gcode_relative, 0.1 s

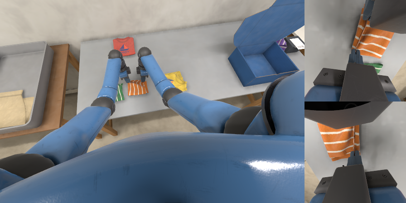R 595 -48 839, -10 13 -99, 100 0 -10, 2. L 608 60 839, -10 -13 -99, -100 1 10, 2. Base. Camera 89 -12 1594, 39 -8 -92, -20 -98 0

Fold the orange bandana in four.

T1 G91 G1 X0.5 Y-0.2 Z-3.3 A0.0 B0.8 C0.2 S3.6
T2 G91 G1 X0.4 Y0.1 Z-3.7 A0.0 B0.7 C0.0 S3.5
